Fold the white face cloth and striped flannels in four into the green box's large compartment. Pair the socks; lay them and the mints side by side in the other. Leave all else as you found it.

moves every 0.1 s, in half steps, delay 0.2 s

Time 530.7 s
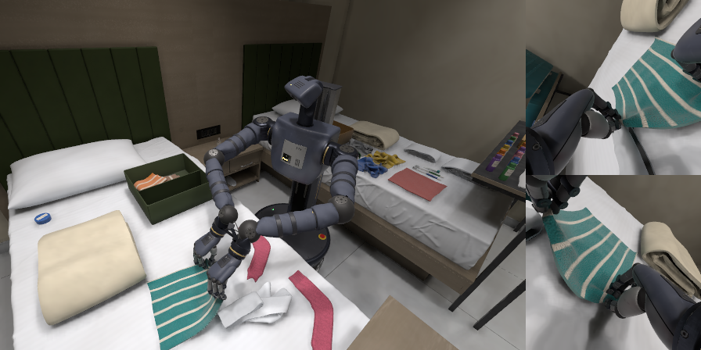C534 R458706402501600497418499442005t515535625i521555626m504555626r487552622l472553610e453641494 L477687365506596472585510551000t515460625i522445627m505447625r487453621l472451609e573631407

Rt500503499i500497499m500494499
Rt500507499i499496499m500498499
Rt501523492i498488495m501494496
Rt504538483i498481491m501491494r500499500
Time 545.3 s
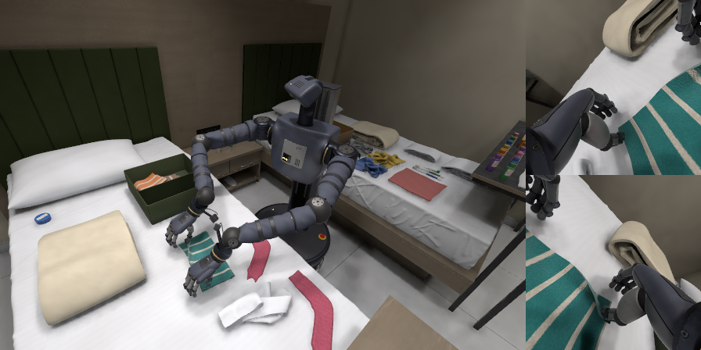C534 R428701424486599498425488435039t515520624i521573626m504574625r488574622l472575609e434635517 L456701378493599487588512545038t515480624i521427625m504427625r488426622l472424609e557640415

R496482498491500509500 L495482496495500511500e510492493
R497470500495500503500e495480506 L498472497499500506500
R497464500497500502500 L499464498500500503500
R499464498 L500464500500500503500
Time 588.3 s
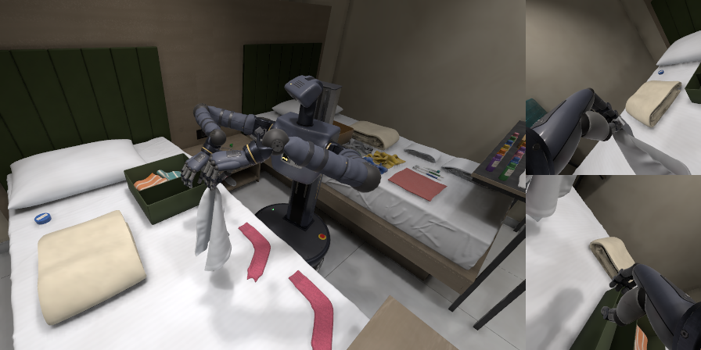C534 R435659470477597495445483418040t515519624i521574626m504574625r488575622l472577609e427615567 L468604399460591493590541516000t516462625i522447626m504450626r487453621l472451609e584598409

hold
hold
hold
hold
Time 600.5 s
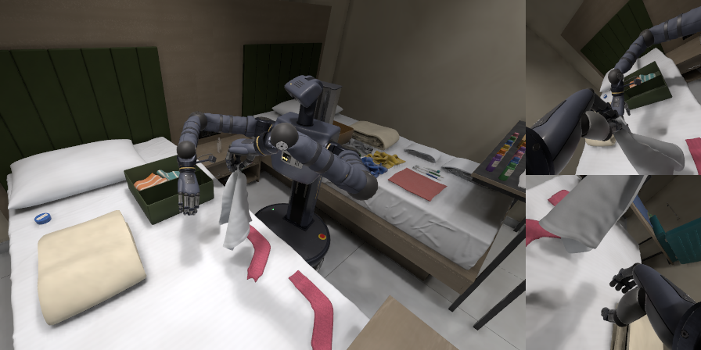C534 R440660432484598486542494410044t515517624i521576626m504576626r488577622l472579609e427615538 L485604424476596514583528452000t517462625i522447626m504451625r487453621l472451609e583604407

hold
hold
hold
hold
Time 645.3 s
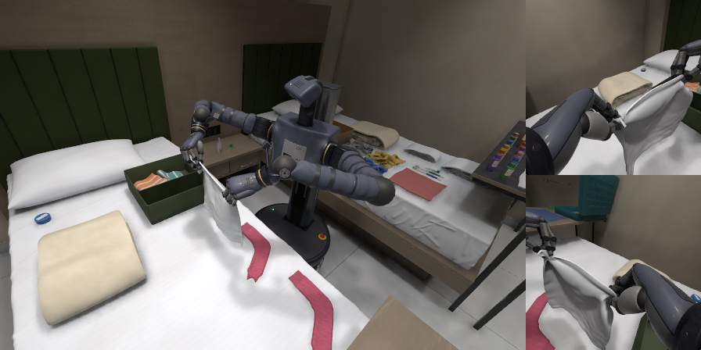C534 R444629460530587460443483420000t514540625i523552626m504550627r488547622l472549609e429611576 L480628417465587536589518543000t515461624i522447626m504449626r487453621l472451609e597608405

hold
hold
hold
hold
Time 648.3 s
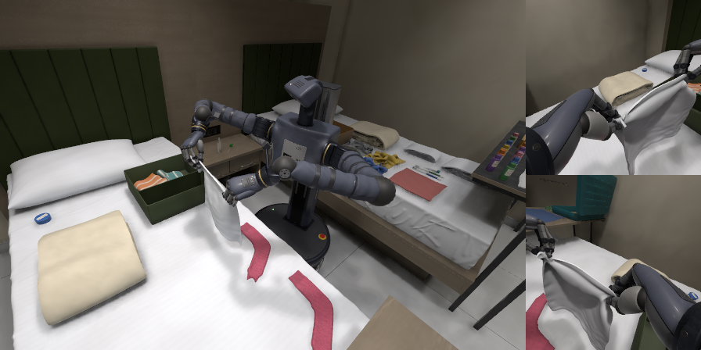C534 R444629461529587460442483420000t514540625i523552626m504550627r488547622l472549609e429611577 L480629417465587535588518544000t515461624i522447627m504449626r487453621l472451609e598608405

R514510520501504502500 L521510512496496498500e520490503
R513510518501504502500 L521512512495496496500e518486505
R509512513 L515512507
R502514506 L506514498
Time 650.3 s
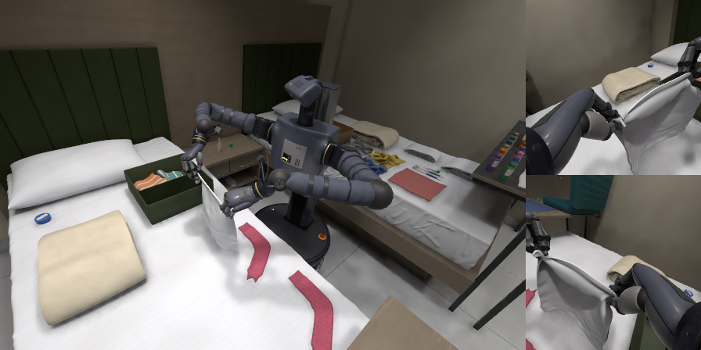C534 R441642458522589459440480423000t514540624i523552626m504550627r488547622l472549609e429613576 L477642415463588529586521546000t515460624i522447627m504449626r487453621l472451609e596611404

R469528478498502504500 L476530473495500503500e480510499
R468528479498502504500 L476528473495500503500
R471530479498500504500 L476528470494498502500
R471528479496500505500 L475528471
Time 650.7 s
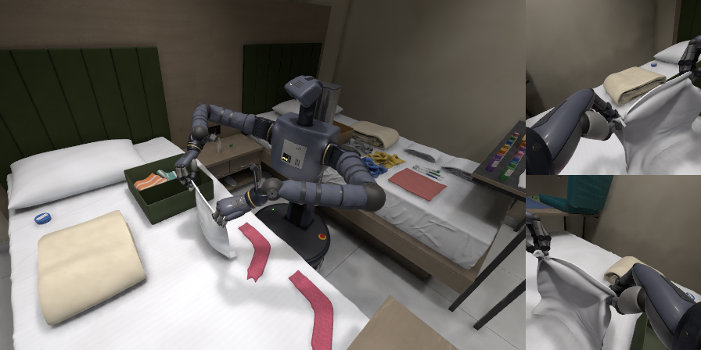C534 R435648453519589458440477423000t514541624i523552626m504550627r488547622l472549609e428615572 L471648410461588526586524546000t515460624i522447627m504449626r487453621l472451609e591614404

R471528479 L475528471496498501500
R469528480498500504500 L475528471494498502500
R469528480499502506500 L476528470494498502500
R471530479499502506500 L476530473495498503500
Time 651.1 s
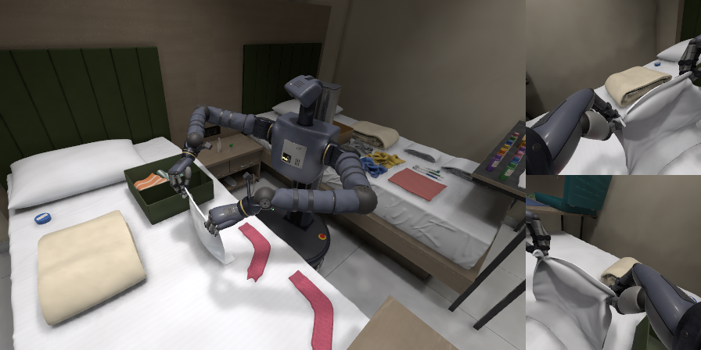C534 R429654448517588456441474424000t514541624i523552626m504550627r488547622l472549609e427616568 L465654405459588524585527546000t515460624i522447627m504449626r487453621l472451609e586618404

R469530478496500505500 L475528471495498503500
R471530479498500504500 L476530470
R473532482498502504500e498506480 L479530473494500502500
R474534484496502505500 L481534477494498502500e478518503
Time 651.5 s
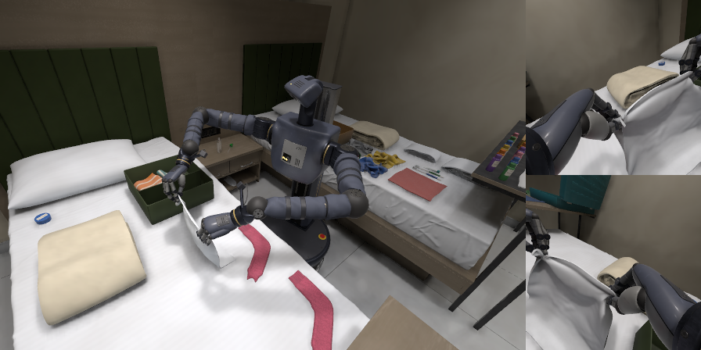C534 R424659444514588456441471424000t514541624i523552626m504550627r488547622l472549609e426619564 L460660400457588521584530545000t515460624i522447627m504449626r487453621l472451609e580622405

R474534484497500507500 L481534477494498502500e477512506
R475536486499500506500 L481536477494498502500
R477538485499502506500 L481536477494498502500
R477538485498502504500 L483536475492498503500
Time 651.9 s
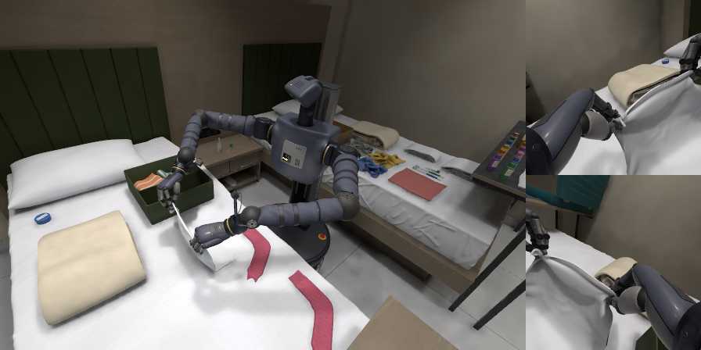C534 R418667439511588453442467425000t514541624i523552626m504550627r488547622l472549609e425621559 L454667395456588518583533545000t515460624i522447627m504449626r487453621l472451609e575626406

R477536485496502505500 L484536477495498503500
R477536485497502507500 L481536477495498503500
R475536486499502506500 L481536477494498502500
R475536486498502504500 L483536475494498502500
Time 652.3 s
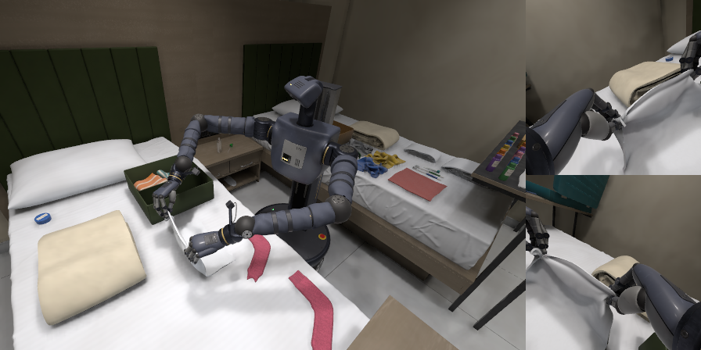C534 R413675435507587452443464426000t514541624i523552626m504550627r488547622l472549609e425626555 L449675392453587515582536544000t515460624i522447627m504449626r487453621l472451609e570632408

R477536485496500505500 L483536475494498502500
R477538485497500507500 L481536477494498502500
R475538486499502506500m502484491 L481534477493498505500
R476534487498502504500 L482532478495498503500
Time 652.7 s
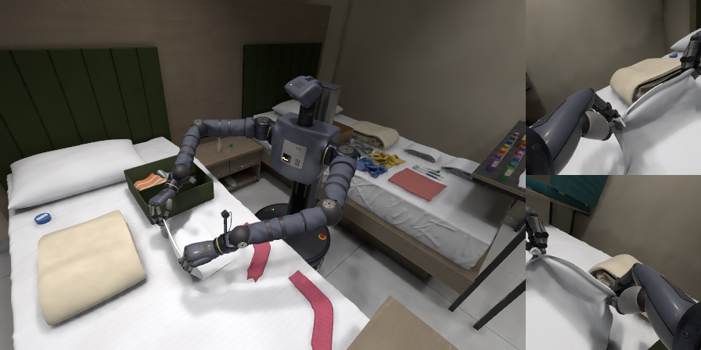C534 R409682431504587450443461427000t514541624i523552626m504550627r488547622l472549609e425631550 L444682388452587512581539543000t515460624i522447627m504448626r487453621l472451609e564639411

R485522493 L491522484496498501500
hold
Rm503485491
hold
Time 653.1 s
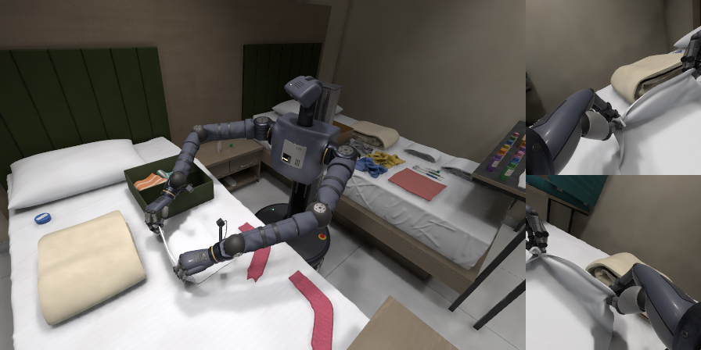C534 R405688428501586449444459428000t514541624i523552626m503550627r488547622l472549609e426636547 L441688385450586510580542543000t515460624i522447627m504448626r487453621l472451609e559646415

R497502502501500502500 L503502493
R495504503 L501502492
R490510497500502503500 L496508488497498500500
R484518492501502504500 L490516483496498501500
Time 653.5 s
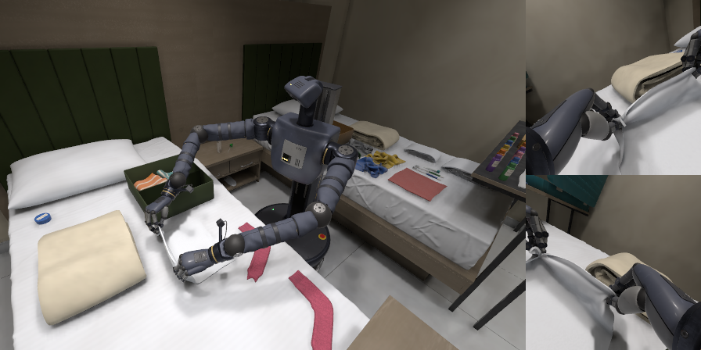C534 R405688427501586449444458428000t514541624i523552626m503550627r488547622l472549609e426637546 L440689384450586509580542543000t515460624i522447627m504448626r487453621l472451609e558646415

R479522488501502504500 L486522480496498501500
R479522488499502506500 L486522480496498501500
R480522489 L486520480494498502500
R481520491500502503500 L487520482
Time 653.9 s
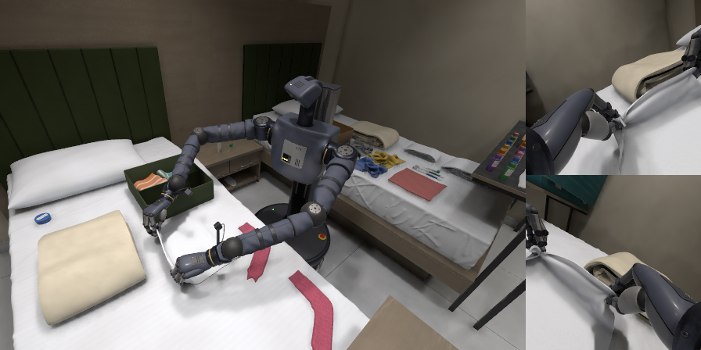C534 R402691425498586449444457429000t514541624i523552626m503550627r488547622l472549609e426639544 L438691382449586507579544543000t515460624i522446627m504448626r487453621l472451609e554649419

R487512495500502503500 L494514487497498500500
R493506500
hold
hold
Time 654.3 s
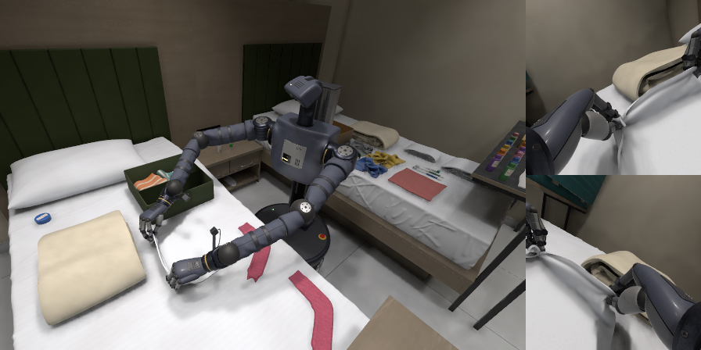C534 R399695423496586449445455430000t514541624i523552626m503550627r488547622l472549609e428643540 L435695380448585505578545542000t515460624i522446627m504448626r487453621l472451609e546652425

R494500502501500502500t507540476i495473486r500501500 L501500492497498500500i496528486
R491498501501500504500t505528485i497483492m502493494r499506501l499506501 L499498488t504472486i497518492m500506495r500494501l499494501
R488498501501502504500t502502497i498505500m501509498r500513501l498515501e500494497 L501496487494498499500t501497497i499499498m500491499r499483501l498485501
R488498501t502483500i500516499m501516499r499525502l500521500 L501498487t499515500i498485500m500486500r500480501l500479500
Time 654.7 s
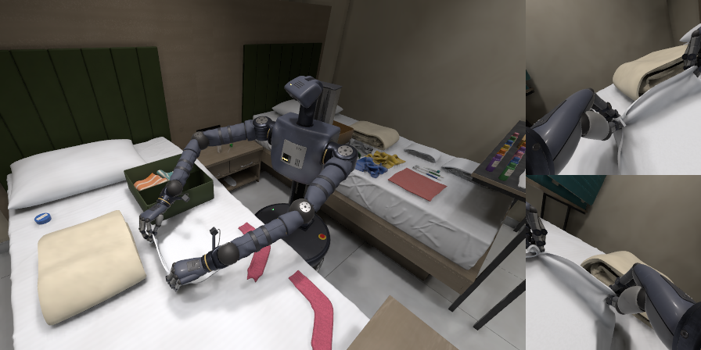C534 R399695422496586449445455430000t514541624i523552626m503550627r488547622l472549609e428643540 L434695379448585504578546542000t515460624i522446627m504448626r487453621l472451609e546651426

R490496500500502503500t502479501i503517499m501518499r500517499 L501498487496498501500t498519500i495483498m500481499r500482499
R494496499501500504500t500479501i502515498m500515499r501510499l501508499 L498494494497498500500t499521501i497483498m500486499r501491499
R498484501504502502500t500492501i500507500m500507500r500508499l501505499 L499482498497498495500t500509500i499493499m500493499r501495499l501494500
R500472503508502501500t500499500i500501500r500509500 L504472499497498492500t500501500i500499500m500499500
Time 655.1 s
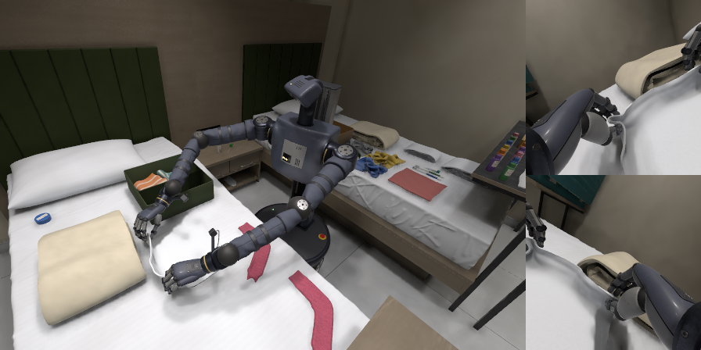C534 R397694422493586449445454430021t515530624i521565626m504565626r487565623l471569610e428642540 L434694377448585501578547542021t515470624i522435626m504435626r487433622l472432610e544650428

R503468505508502501500m500503501r500508500 L508468501497498492500r500499500
R503468505508502501500i500499500m500501500 L508468501498498494500
R505470507510502500500r500499500 L507470503500496493500
R507470510510502500500m500499500 L511470505499496491500e517454476
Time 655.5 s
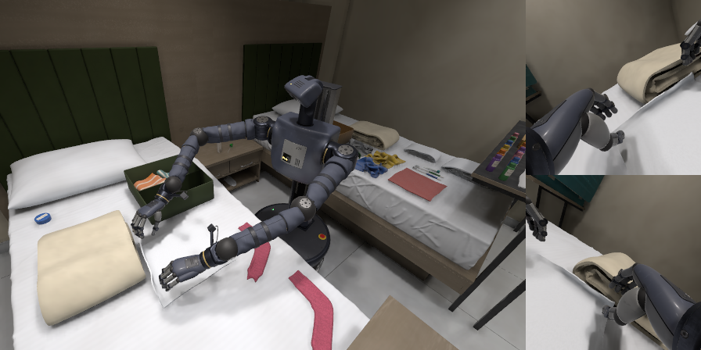C534 R397689423491588453445456430035t515522624i521572625m504572625r488573621l472573609e427636540 L435689376452588498579544542035t515478624i521428625m504428625r488428621l473426610e547646423

R523474518512502499500 L523472518499498488500e533440467
R538480530515504497500 L537478532501496484500
R548482537517504496500 L548482540503496483500
R551482537517504496500 L549482541503494483500
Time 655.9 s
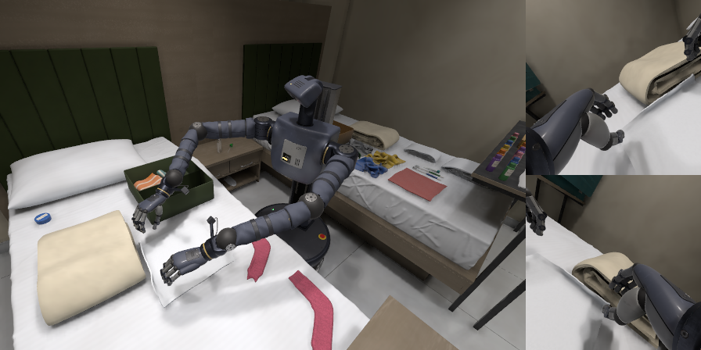C534 R399683426490591459443461427034t515522624i521571625m504571625r488572621l472573609e426629541 L438683378458591496581540543034t515478624i521429625m504429625r488428621l473426610e552636417

R551482537518504495500e499464520 L549482541503494483500
R549480539519504496500e500462514 L547480543503496480500e534456486
R550480540519504496500e500470514 L548480544503496480500e529456489
R552482539518504495500e501474512 L547480545502496482500e526462492
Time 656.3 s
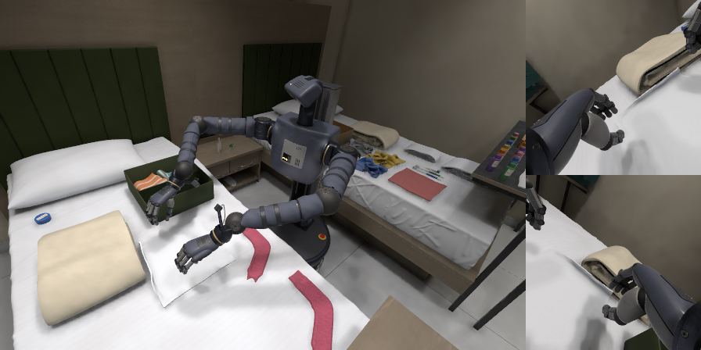C534 R410680434492595471440472425034t515522624i521571625m504571625r488572621l472573609e425622546 L449680387470595495583529547034t515478624i521429625m504429625r488428621l473426610e562625411

R548498537515504494500 L544496542503496483500e523474494
R543514536512504496500 L542514539504496488500e523486494
R541524537510504497500 L541524537505496489500e520496493
R541526537509504496500 L541526537503496490500e520500493
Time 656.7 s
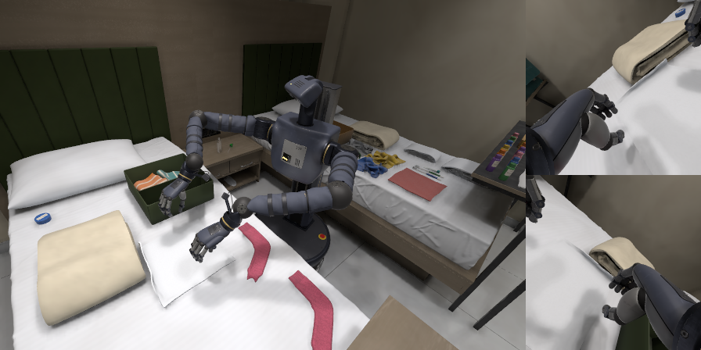C534 R419677443494598482437482424034t515522624i521571625m504571625r488572621l472573609e425617549 L459677395481598495585519549034t515478624i521429625m504429625r488428621l473426610e568617409

R543526536509504496500 L541524537503496490500e518498495
R541526537509504496500 L541526537502496489500e517496496
R541524537509504496500 L541524537502498489500e512498496
R541524537509502496500 L541524537502498489500e512500496
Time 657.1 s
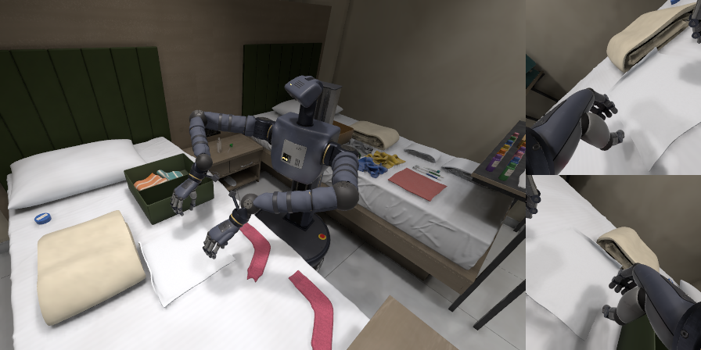C534 R430682452496599491434490426034t515522624i521571625m504571625r488572621l472573609e425618551 L469682404490599497584510553034t515478624i521429625m504429625r488428621l473426610e573616407

R527516525508502497500 L529516524503498493500e506502498
R511506509 L511508509e500502500
hold
hold
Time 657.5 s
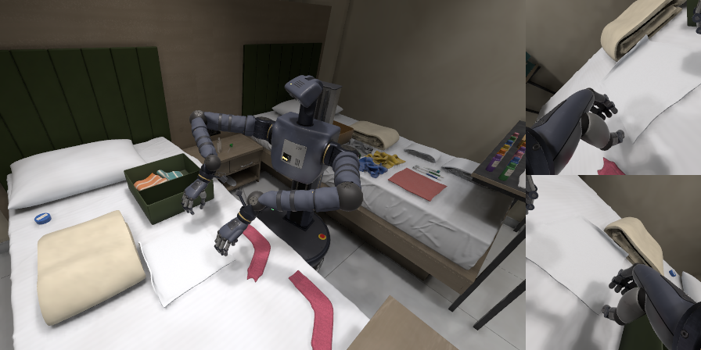C534 R438687460498600497432496427034t515522624i521571625m504571625r488572621l472573609e425619552 L478687411496600498584504555034t515478624i521429625m504429625r488428621l473426610e576616406

L498498501
R500500500
hold
L498498501
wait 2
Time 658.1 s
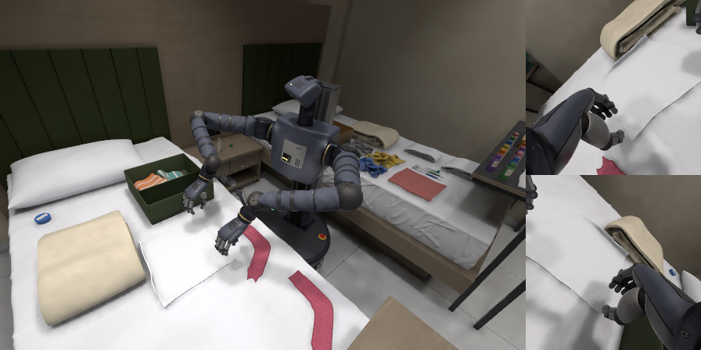C534 R438687460498600497432497427034t515522624i521571625m504571625r488572621l472573609e425619552 L478687411497600498584504555034t515478624i521429625m504429625r488428621l473426610e575616407

hold
R496518498500502500500 L497518500500494500500
R492534496500504497500 L494534499502488499500
R491542494500506497500 L493542497500486497500
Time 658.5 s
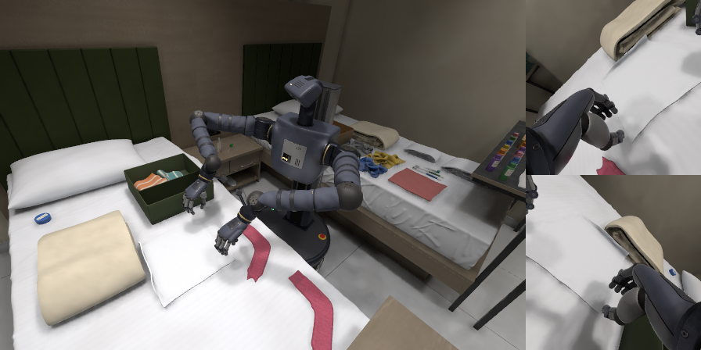C534 R438687460498600497432497427034t515522624i521571625m504571625r488572621l472573609e425619552 L477687411496600498583504555034t515478624i521429625m504429625r488428621l473426610e575616407

R491542494499506498500 L493542497499486498500
R491540494499506498500 L494542499500486500500
R492538496500506497500 L494538499502488499500e482522505
R495534496 L496534498500492500500e482516505
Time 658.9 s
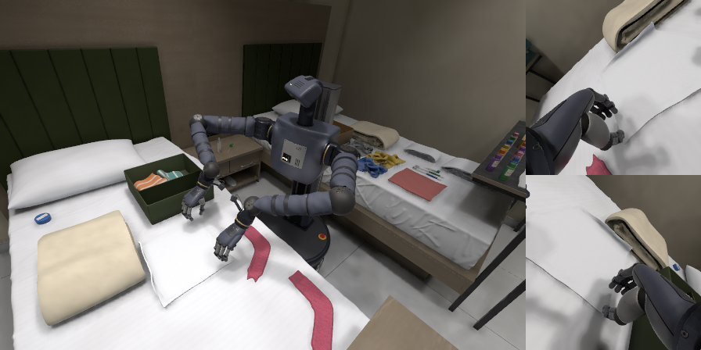C534 R436697458500600497429498430034t515522624i521571625m504571625r488572621l472573609e425623549 L476697411498600498577503564034t515478624i521429625m504429625r488428621l473426610e571621407

R499526498 L499526498
R501516502 L501518502
R501510502 L500510500500500500500
R500508500 L500506500
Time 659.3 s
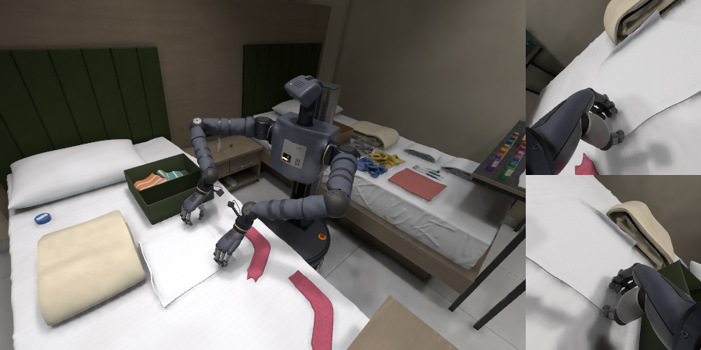C534 R435703458501600498427499432034t515522624i521571625m504571625r488572621l472573609e425627547 L475703411498600499574502567034t515478624i521429625m504429625r488428621l473426610e568626408

R500506500 L500506500
R500506500 L501506502
R500506500 L501506502
R500506500 L500506500
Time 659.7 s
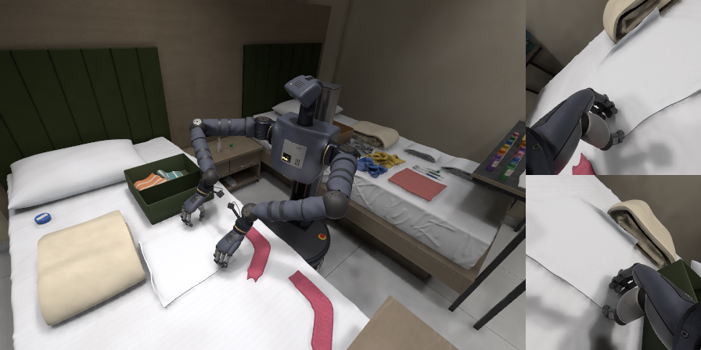C534 R435705458501600498427499432034t515522624i521571625m504571625r488572621l472573609e425628547 L475705411498600499574502567034t515478624i521429625m504429625r488428621l473426610e568627408

R500506500 L500506500
L500504500t500499500r500502500l500502500
Lt500494499i500502500m500501500r500505500l500505500
Lt501490498i500504499m500502499
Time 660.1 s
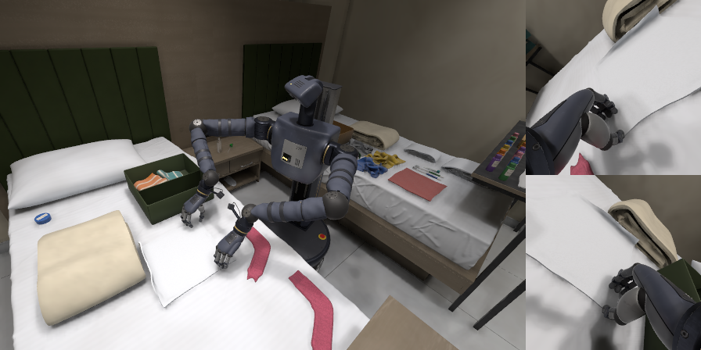C534 R435706458501600497427499432034t515522624i521571625m504571625r488572621l472573609e425628547 L475706411498600499574502567034t515478624i521429625m504429625r488429621l473426610e568628409

Lt501488497i500506499m500503499
Rt499500500m500501500 L500502500t501493499i500504500r500502500l500502500
Lt500499500i500501500m500501500
Lt499503502m500501501r500502500l500502500
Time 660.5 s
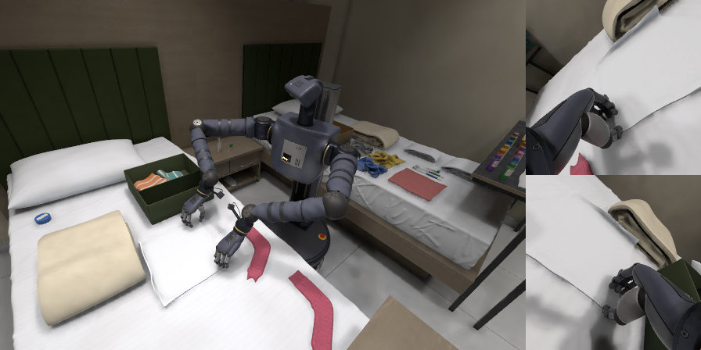C534 R435706458501600497427499432034t515522624i521571625m504571625r488572621l472573609e425628547 L475706411498600499574502567024t516470622i521432624m504430624r488433621l473431610e567628409

Rt500504500i500496500m500497501r500496500l500495500 Lt500500501i500501500m500502501r500502500l500503500
Ri500495500m500496501 Lt501487496i500508498m500505499
Rt500504500i500495500m500496500r500496500l500495500 Lt503472488i500517495m500510497r500502500l500502500
Rt500504500i500495500m500494500r500496500l500495500 Lt504468484i499519493m501512496r500502500l500502500
Rt500504500i500495500m500494500r500496500l500495500 Lt503477488i499515495m501510497r500503500l500503499
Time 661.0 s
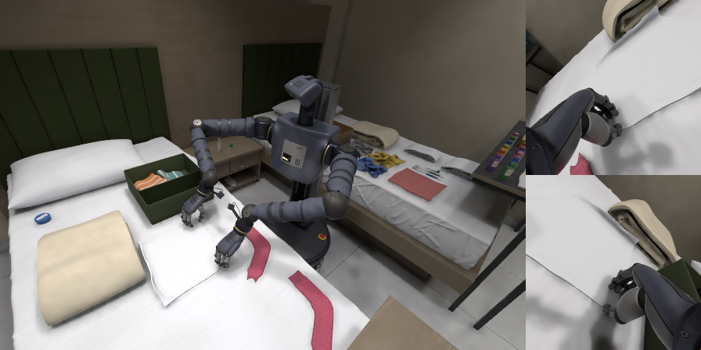C534 R435706458501600497427499432030t515525624i521569626m504570626r488569621l472570609e425628547 L475706411498600499574502567017t516466623i521435624m504433625r488436621l473434610e567628409

Rt500504500i500494500m500495500r500496500l500495500 Lt502487493i499513495m500507498r500504500l500504500
Rt500504500i500494500m500494500r500496500l500495500 Lt503486493i500514495r500504500l500504500
Rt500504500i500493500m500494500r500496500l500495500 Lt499517509i501496503m499496504
Rt500504500i500493499m500494499r500496500l500495500 Lt499514508i501498502m500498504r500505500l500506500
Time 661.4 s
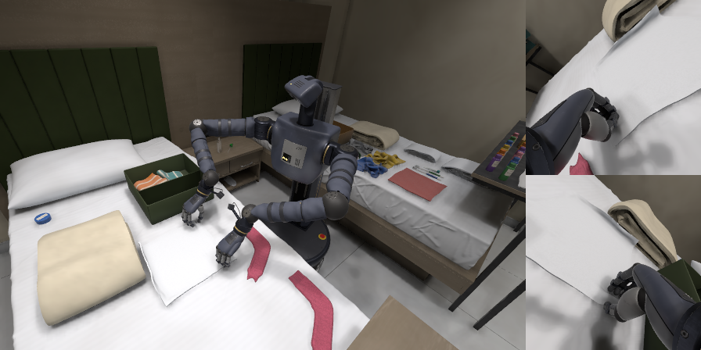C534 R435706458501600497427499432020t515529624i521564626m504565626r488564621l472564609e425628547 L475706411498600499574502567000t516447616i520442623m505444621r488439621l473437609e567628409

Rt500504500i500492499m500494499r500496500l501495500 Lt499512507i500501501m500499503l500506500
Rt500504500i500493499m500494499r500496500l501495500 Lt500502503i500503501m500503501r500505500l500506500
Rt500505500i500494500m500495500r500496500l500495500 Lt500498501m500504500r500505500l500506500
R500500500t500506500i499493499m500496500r500495500l500495500 L500500500t500497500i500505500m500505500r500505500l500506500
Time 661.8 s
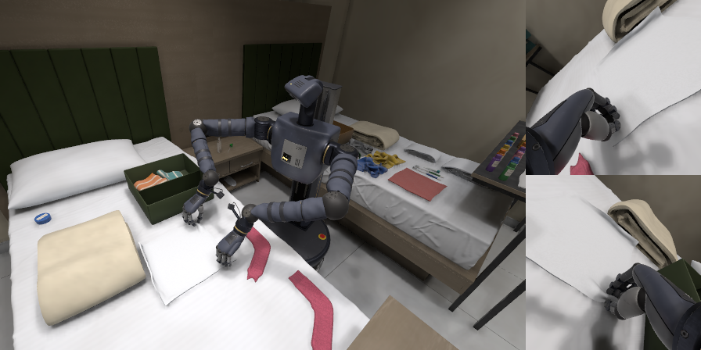C534 R435706458501600497427499431009t515533625i522557626m504557625r488559621l472557609e425628547 L475706411498600499574502567001t515459624i521442625m504443625r488445621l472444610e568628409

Rt500507499i499492498m500495500r500495500l500495500 Lt500495500i500506500m500505500r500505500
Rt500507499i500492498m500495500r500495500l500496500 Li500506499m500505500r500504500
Rt500503499i500494498m500494499r500495500 Li500507499m500505500r500503500
Ri500497499m500494499r500495500 Lt501489496i499509497m500504498
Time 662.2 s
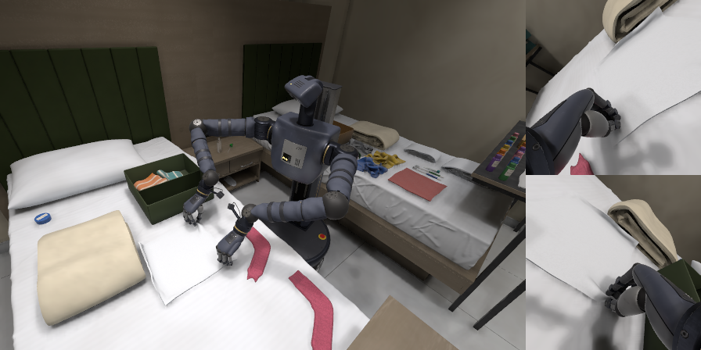C534 R435706458501600497427499431003t515536625i521553626m504554626r488553622l472551609e425628547 L475706411498600499574502567000t515457625i521446626m504448626r488451622l472451610e568628409

Rt502516495i498490497m500495498r500496500 Lt503473488i498516493m501508496
Rt504532487i497483493m501492496 Lt505459478i497524489m501511494
Rt506544476i497475488m501489493 Lt507459476i497525487m501511494
Rt506543476m501488493
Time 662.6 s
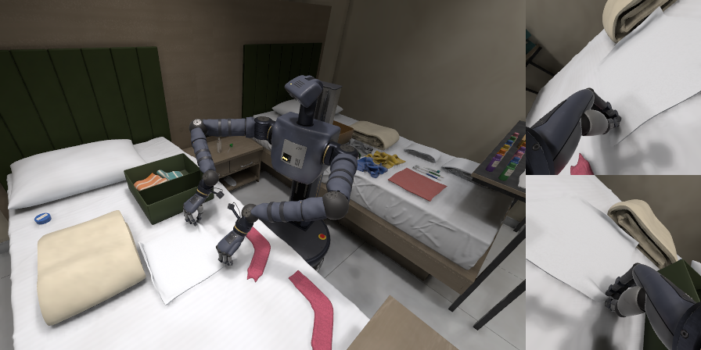C534 R435706458501600497427499431001t514536625i522552626m504551626r488547622l472549609e425628547 L475706411498600499574502567000t514452624i522449626m504451625r488453622l472451610e568628409

Rt506543476m501487493 Li496525487m501512493
Ri495475487
Rt508542476
hold
